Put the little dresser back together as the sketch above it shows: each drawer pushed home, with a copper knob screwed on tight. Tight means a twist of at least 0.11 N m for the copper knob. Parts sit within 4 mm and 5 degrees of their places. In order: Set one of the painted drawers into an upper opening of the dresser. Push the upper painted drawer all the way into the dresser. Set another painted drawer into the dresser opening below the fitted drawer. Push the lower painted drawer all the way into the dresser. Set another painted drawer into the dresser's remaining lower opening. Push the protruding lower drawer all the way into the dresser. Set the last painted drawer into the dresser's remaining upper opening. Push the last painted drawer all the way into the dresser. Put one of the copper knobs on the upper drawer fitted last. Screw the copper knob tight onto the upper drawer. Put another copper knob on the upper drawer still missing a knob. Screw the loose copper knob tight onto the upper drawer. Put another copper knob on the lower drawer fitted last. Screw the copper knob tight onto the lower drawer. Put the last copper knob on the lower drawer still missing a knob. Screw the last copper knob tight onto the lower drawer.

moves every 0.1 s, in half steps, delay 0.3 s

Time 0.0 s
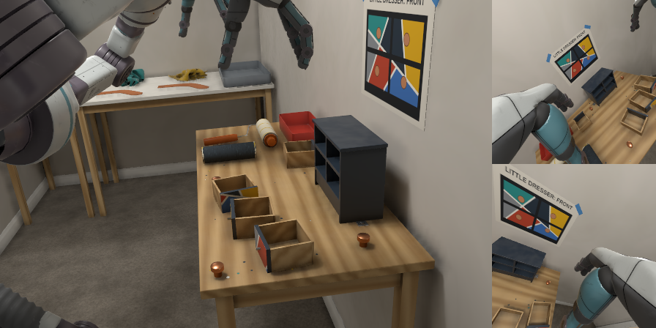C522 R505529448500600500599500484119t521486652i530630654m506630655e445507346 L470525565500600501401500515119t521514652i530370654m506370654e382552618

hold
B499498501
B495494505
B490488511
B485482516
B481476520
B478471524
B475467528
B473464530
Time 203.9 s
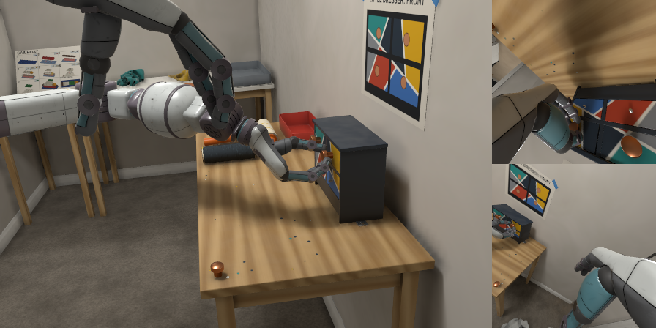C522 R472529364500600500599500511119t521486652i530630654m506630655e402529269 L536595488599499512491424564015t524460653i534426653m509423654e386568557

L503500495497500501500t499495498i500502499m500503499
L503500495496500499500t500501500i501500500m499500500
L502500497491502499500i500499500m500499500
L502500497482502498500
L502502497449500493500t499500500i500498500m500499500
L501502496414500489500t500502500i500497500m500497500
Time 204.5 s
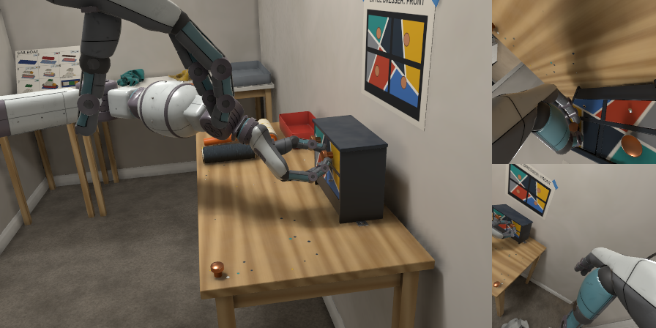C522 R472528364500600500599500511119t521486652i530630654m506630655e402529269 L536595488599500512492424564017t524462653i534426653m508423654e387568557

L498504499396500487500t500502500i500496500m500496500
L499504502393502485500t501501499i500497500
L499506502393502485500i500499500
L499504502400500485500i500501500
L498504503436500489500i500501500
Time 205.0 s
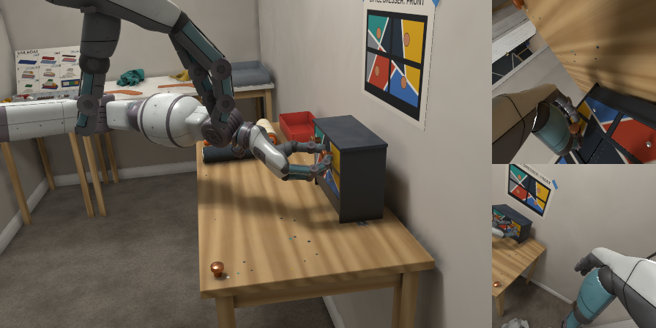C522 R472528364500600501599500511119t521486652i530630654m506630655e402529269 L537595487599501512489468594025t523466653i534422654m508420655e381580559

L499502502474500492500t499500501i500498501m500499500
Lt498500501
Li500497501
Lt498500500
hold
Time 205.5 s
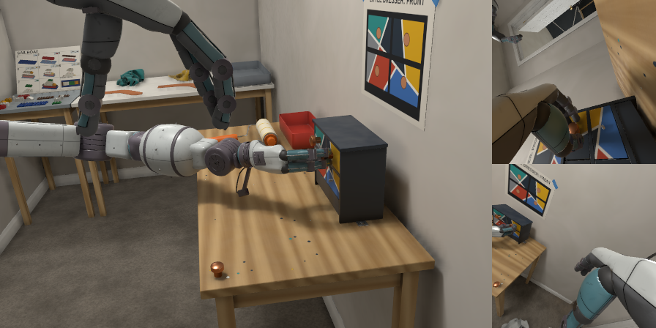C522 R472529364500600500599500511119t521486652i530630654m506630655e402529269 L536596488599500512489534593027t524467653i534421654m509418655e377598556

Lt499496500i500504500m501504500
Lt500494500i500506500m501505500
Li500506500m500505500
Lt500495500i500504500m500505500
Lt501489497i499505498m499505498
L500500500502500501500t502478492i498509496m499510495
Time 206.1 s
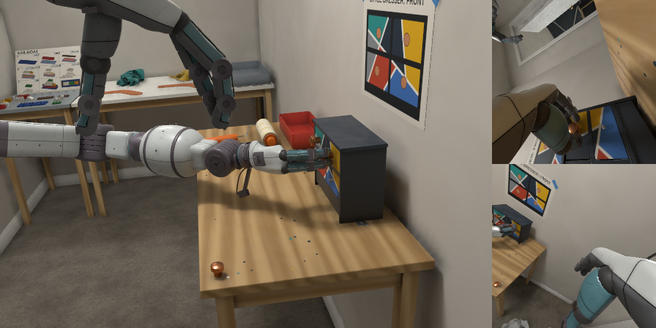C522 R472529364500600500599500511119t521486652i530630654m506630655e402529269 L536596488599499512489534593023t521464653i534421655m509420655e377598556

L502500501513500502500t502474491i498510496m499512494
L500498500531500504500t502480493i499508497m500510495
L501498498553500506500t501484495i499506498m500508497
L502498497574500510500t501483494
L502498497589500513500t501481494i499507498m499509496e525398514
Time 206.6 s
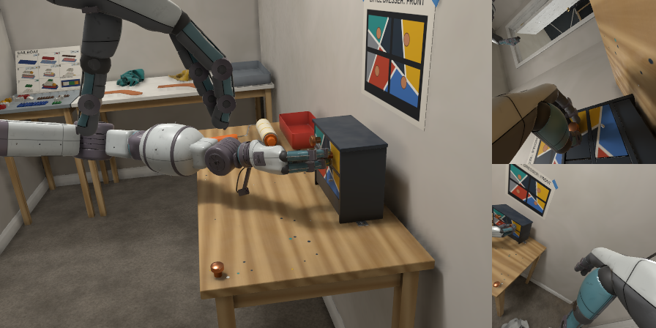C522 R472529364500600500599500511119t521486652i530630654m506630655e402529269 L536596488599499512489528595016t522460653i533425654m509422654e377597556

L501498498594500514500t502476492i499509497m499511495
L502498497594500514500t502472490i499511496m499513494
L502498497594500514500t502471489i498512496
L501498496574500510500i498511496e535436482
L502498494539498506500
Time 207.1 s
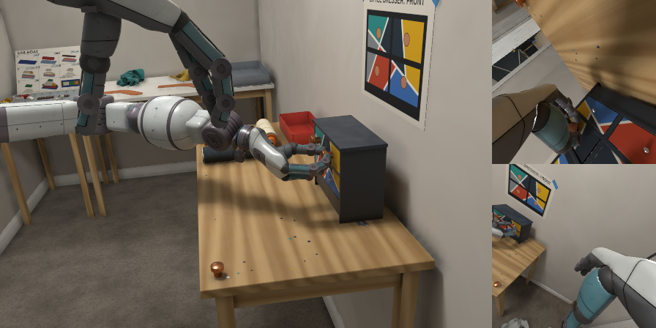C522 R472528364500600500599500511119t521486652i530630654m506630655e402529269 L537595488599499511489457590016t522461653i533426654m508423654e381578560

L502500494511498505500
L502500494501500503500
Lt501473490i498510497
hold
Lt500487496i499505499m500506498
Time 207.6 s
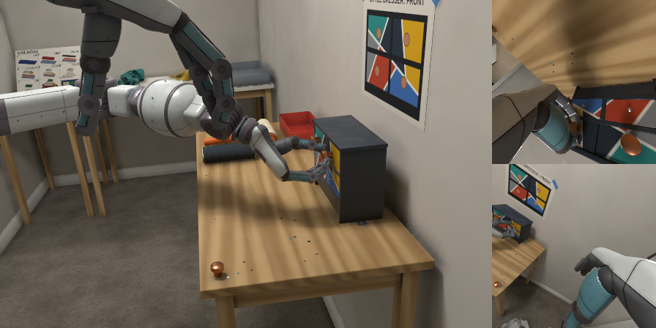C522 R472529364500600500599500511119t521486652i530630654m506630655e402529269 L537595489599499512492423563015t522460653i533426653m508423654e387566557

L502500494497500501500t500499500i500501500m500501500
L502500494493500500500t500501500i500500499m500499500
L502500494489500498500i500499500
L502500497467502495500t500500499m500499500
L501502496430502490500i500498500m500498500
L499504497407502489500t499502500i500496500m500496500
L499504502405500488500t500501500m500498500
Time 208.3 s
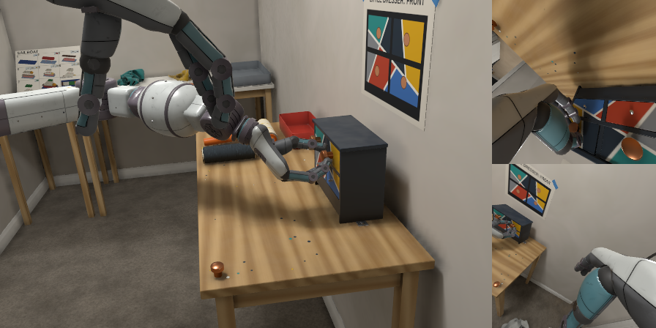C522 R472529364500600500599500511119t521486652i530630654m506630655e402529269 L537595488599500512492427568020t523463653i534425654m508422654e387567557

L499504502411500487500i500498500
L499506497412502485500t500501500i500499500
L501502498412502485500i500498500m500499500
L499502502433500490500
L499502502467498493500
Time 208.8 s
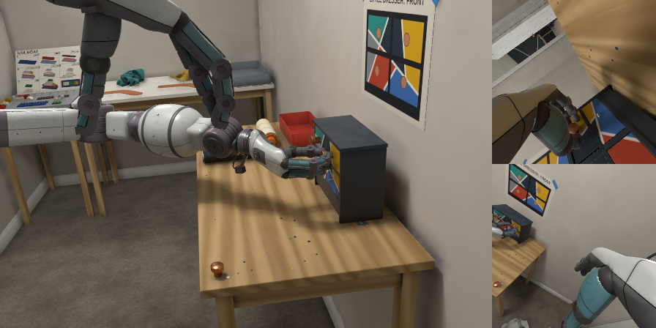C522 R472529364500600500599500511119t521486652i530630654m506630655e402529269 L536596488599501512488496599025t522466653i534421654m508419654e379585559

Li500499500m501499500
hold
hold
Li500499501
hold
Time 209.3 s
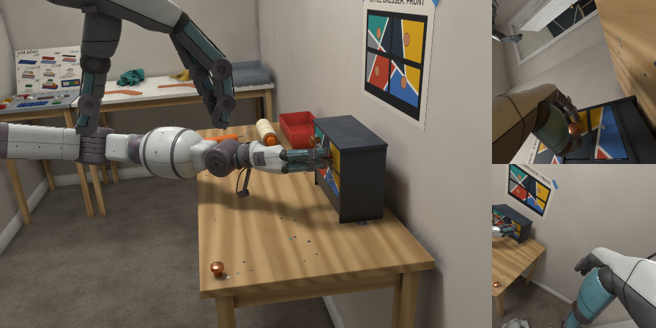C522 R472529364500600500599500511119t521486652i530630654m506630655e402529269 L536596488599500512489534593028t522466653i534419654m509418654e376601555

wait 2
Lt500499501i500503500m500501501
Lt500496501i500506500m500504501
Lt500496500
L498500499502500501500t499494500i500505500m500506500
Lt500496499i500502499m500502499
L500500500506500502500t501487496i499506498m499506497
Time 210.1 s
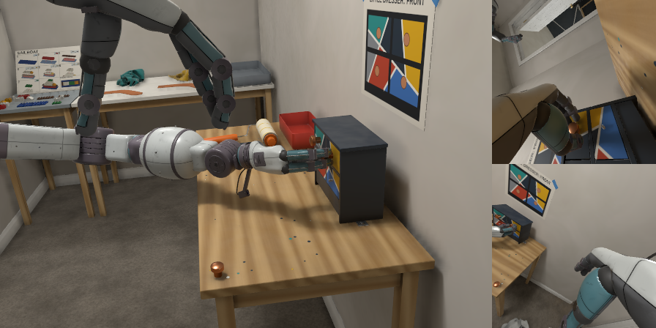C522 R472529364500600500599500511119t521486652i530630654m506630655e402529269 L536596488599499512489534593026t522466654i534420655m509418655e377601555

L502500501522500503500t502479493i498509497m499509495
L501498498540502505500
L502498497562502507500m500510496
L502498497579500511500t501477493i499509497m500511496e520396520
L501498496589500513500t501474491i499511496m500512495
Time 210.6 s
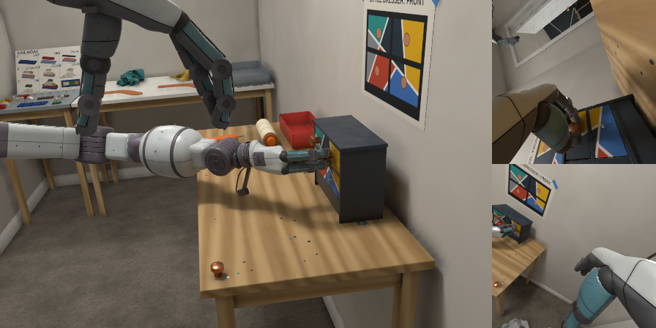C522 R472529364500600500599500511119t521486652i530630654m506630655e402529269 L536596488599499512488527595016t522461653i533426654m509422654e377599556

L501498496594500514500t501472490i498511496m499512495e532392502
L501498496596500515500t500473490i498510496
L502498494591500514500t500475491i498509497m499510496
L502496494561500509500t500476492i499508497m500509496
L502498494526500505500t499477492
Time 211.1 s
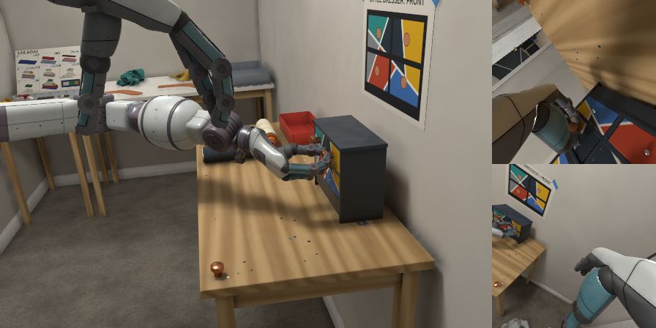C522 R472528364500600500599500511119t521486652i530630654m506630655e402529269 L537596488599498512489459591015t523461653i534427654m509423654e382575560

L502500494505500503500
Lt498478493
Lt499483495i499506498m500507497
L502500494497500501500t499493498i499502499m500503499
Lt500500499i500499500m500499500
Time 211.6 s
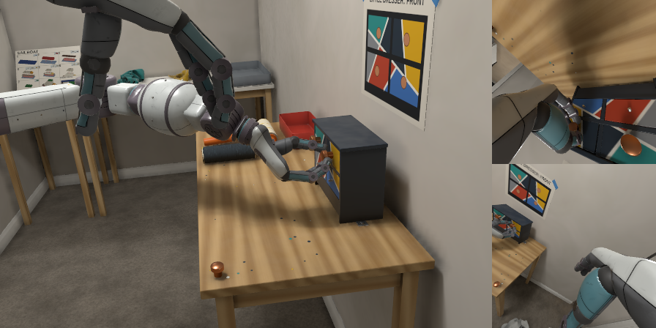C522 R472528364500600500599500511119t521486652i530630654m506630655e402529269 L537595488599499511492423564015t523461653i534427654m508423654e387564557

L502500494493500500500t500501500
L502500494484502499500i500499500m500499500
L501500496451502494500t499500500i500499500m500499500
L499502497417500489500t499501500i500497500m500497500
L499504502406500486500t499502499i500496500m500496500
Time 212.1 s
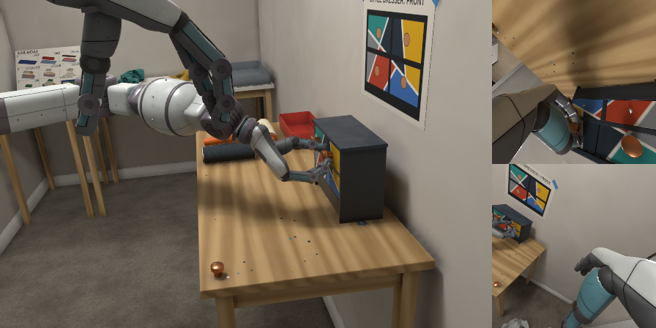C522 R472528364500600500599500511119t521486652i530630654m506630655e402529269 L537595488599500512492425565019t524463653i534426654m508422654e387565557

L499506502412500488500t501501499i500496500m500497500
L499502497417502489500i500498500m500499500
L498502496418502487500t500501500i500498500
L499500502418500487500t499500500
L499504504440500489500
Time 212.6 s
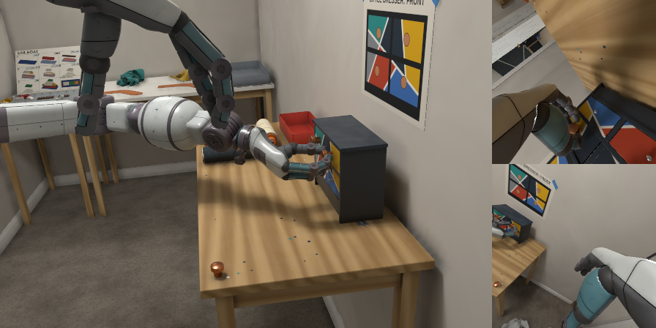C522 R472528364500600500599500511119t521486652i530630654m506630655e402529269 L537595488599501512488478597026t523466653i534421654m508418654e380581559

L501502503471500493500i500499500m500499500
hold
Li500499501
Lt499500501i500499501
Lm501500500
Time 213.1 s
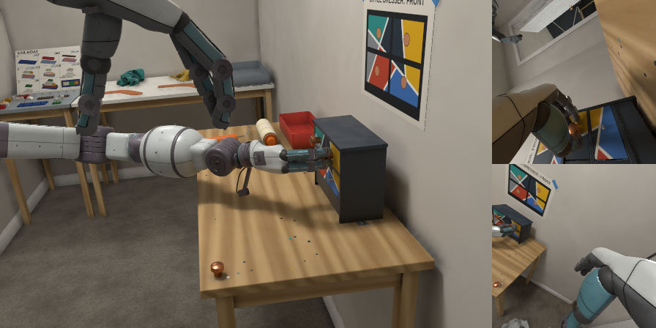C522 R472529364500600500599500511119t521486652i530630654m506630655e402529269 L536596488599500511489534593028t522467653i534419654m508418654e377600555

Lt499499500i499502500m501502500
Lt500495500i500506500m500504501
Lt500494500i500506500
L500500500503498499500i500505500m500505500
Lt500498499i500502499m500502499
L500500500502500501500t501487496i499506498m500507497
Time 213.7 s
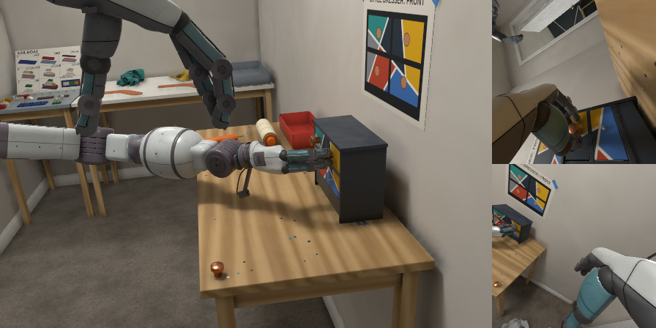C522 R472529364500600500599500511119t521486652i530630654m506630655e402529269 L536596488599500511489535593026t521466653i534420655m509419654e377601555

L500500500506500502500t502476492i498511496m499511495
L500500500524500504500t503470489i498513495m499514494
L501500498544500505500t503471489m499514494
L501498498568500509500t503471489i498512496m499515494
L501498498583500511500t502473490i498511496m500514494e521386523
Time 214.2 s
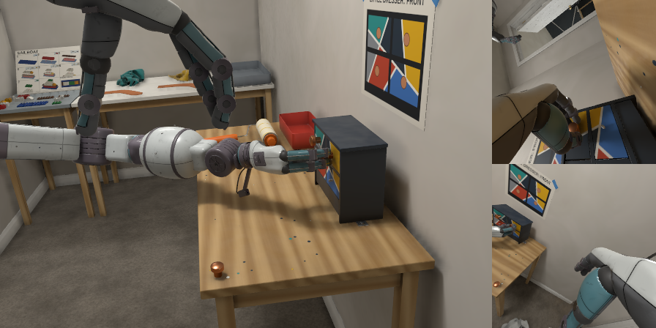C522 R472529364500600500599500511119t521486652i530630654m506630655e402529269 L536596488599500512489532594017t522461653i534426654m509422654e376601555

L502496497592500513500t502472490m500514494e527388513
L502498497594500514500t501473491i498510497m500513495
L502498494596500515500t501475491i498509497m499512495
L502498494587500514500t500476492i498508497m499511495
L503498495554500509500t500478493i498507498m500510496
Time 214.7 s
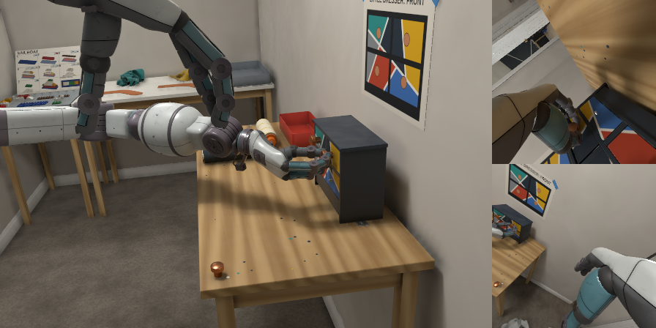C522 R472528364500600500599500511119t521486652i530630654m506630655e402529269 L537596488599498512488472595015t523461653i534428653m509423654e380581559

L502498494520500506500t499480494i498506498m500509496
Lt499481494m500508497
Lt498482494i499506498
Lt499487497i499504499m500505498
Lt500496499i500501499m500502499
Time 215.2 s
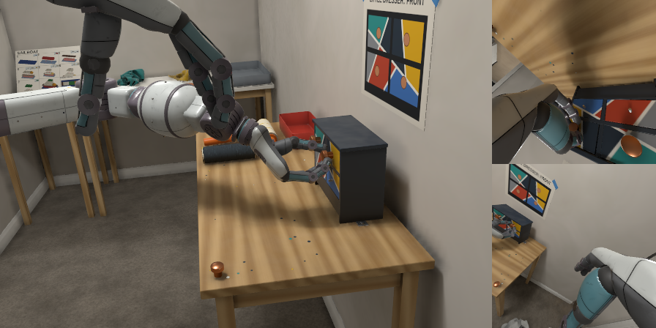C522 R472529364500600500599500511119t521486652i530630654m506630655e402529269 L537595488599499511492423564015t523461653i534428654m509424654e387567557

L503500495496500499500t500501500i500499500m500499500
L503500495491500499500
L501500496479502496500i500499500m500499500
L501500496445502493500t499500500i500499500m500498500
L501502498411500490500t499502500i500497500m500496500
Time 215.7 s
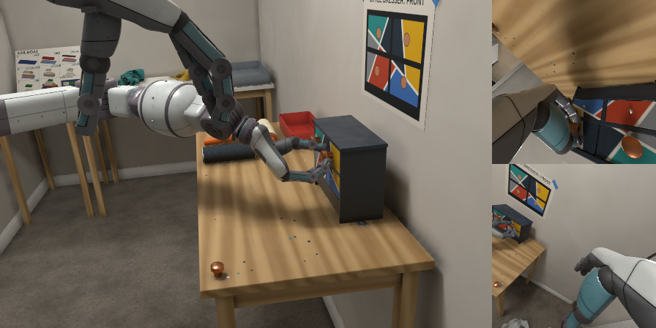C522 R472528364500600500599500511119t521486652i530630654m506630655e402529269 L537595488599500512492425565018t524464653i534427654m508423654e387566557

L500502500396500487500t498503499i499492500m500496500
L499504502394502486500i499492500m500497500
L500504500400502485500t498501499
L499502502407500485500t499500500i500498501
L498504503436500489500t499499501m501499500e488576478
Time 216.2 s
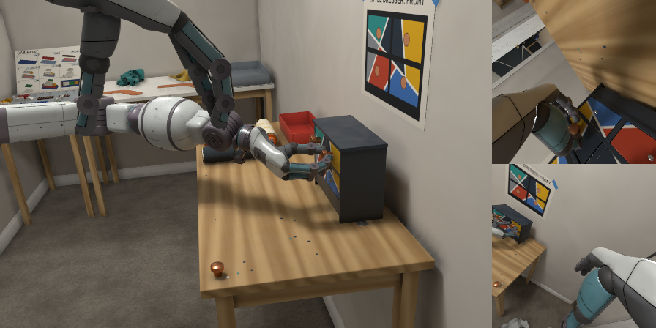C522 R472528364500600500599500511119t521486652i530630654m506630655e402529269 L537595487599501512488479597027t522468653i534421654m508419654e381579559

L499502504471498493500t500499501
hold
hold
hold
hold
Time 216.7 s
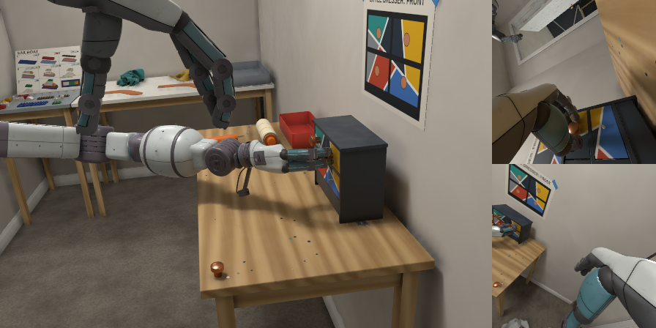C522 R472528364500600500599500511119t521486652i530630654m506630655e402529269 L536596488599500512489534593030t521467653i533417655m509417654e377600555

Lt500496500i500503500m500503500
Lt500494500i500506500m500505500
hold
Lt500495500i500506500m500505500
L501500498503502499500t500494498i500502499m499503499
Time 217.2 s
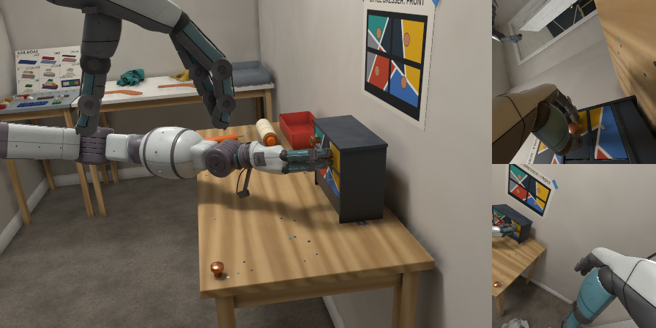C522 R472529364500600500599500511119t521486652i530630654m506630655e402529269 L536596488599500512489534593026t521465654i533418655m509418654e377601555

L501500498507502500500t502482494i499507497m499508496
L500500500519500503500t503472489i498511495m499512494
L501500498539500506500t503474491
L501498496566500509500t503472489i498511496m499514494
L501498496586500511500t502471489e520396520
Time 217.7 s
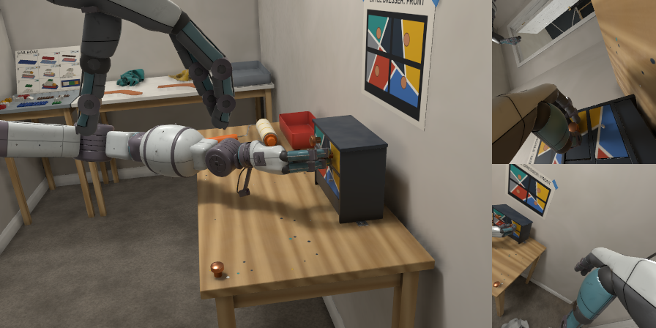C522 R472529364500600500599500511119t521486652i530630654m506630655e402529269 L537596488599499512489531595017t522461653i533425654m509422654e377599556

L501498496594500514500
L501498496594500514500
L502498494596500515500
L502498494589500513500
L502498494558500509500t499472489i499510497m500511495
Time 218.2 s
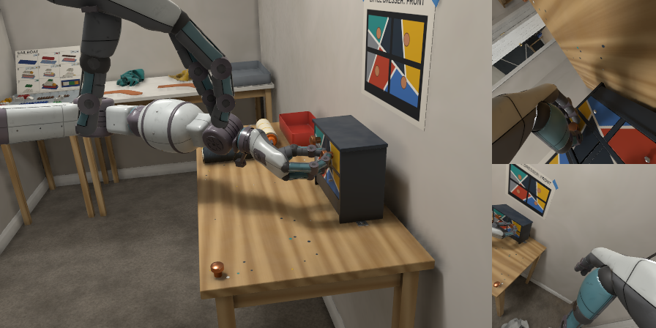C522 R472528365500600500599500511119t521486652i530630654m506630655e402529269 L537596488599498512488465593015t523460653i533426653m508423654e380580559

hold
Lt498474490i499509497
hold
Lt498481494i499507498m500508497
Lt499493498i499502499m500503499
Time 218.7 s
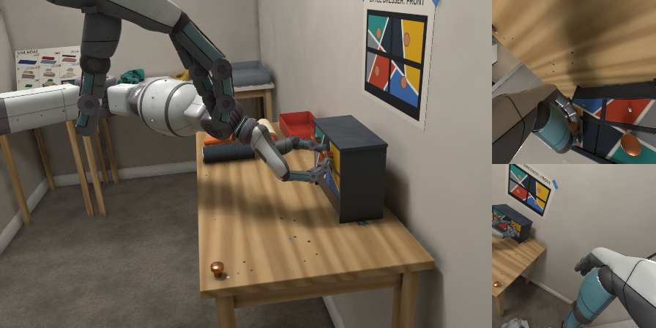C522 R472529364500600500599500511119t521486652i530630654m506630655e402529269 L537595488599499512492424564015t524460653i534426653m508423654e387565557

L502502494497500501500t500501500i500499500m500499500
L502502494493500500500
L502502494482502498500i500499500m500499500
L501502496449502493500t499499499i500499500m500498500
L499502497417500489500t499500499i500497500m500496500
L500504500405500488500t499500499i500496500m500497500
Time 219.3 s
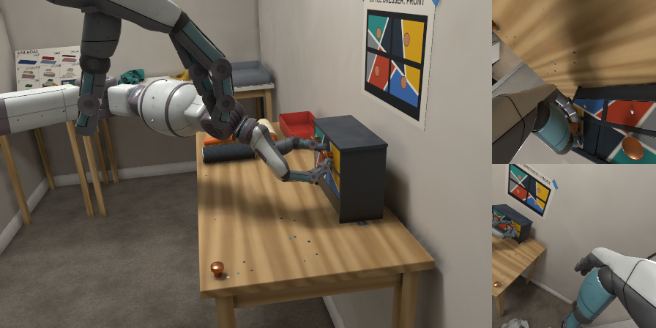C522 R472528364500600500599500511119t521486652i530630654m506630655e402529269 L537595488599500512492426567020t525464653i534425653m508422654e387565557

L499504502409502489500m500499500
L498502499413502486500i500499500
L498502499413502486500
L499506502419500488500e483598475
L501502503449500491500t501498500
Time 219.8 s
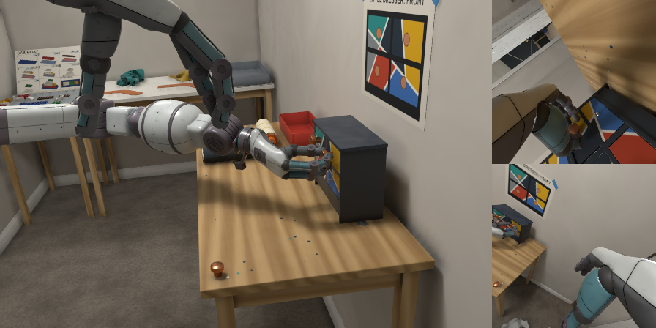C522 R472529364500600500599500511119t521486652i530630654m506630655e402529269 L537595487599501512488488599026t524466653i534421653m508419654e380581559

L501502503480498494500
Lt499501500i500499500m500499500
L498502499498500499500i500498501
Lt498502501i500497501m501498501
hold
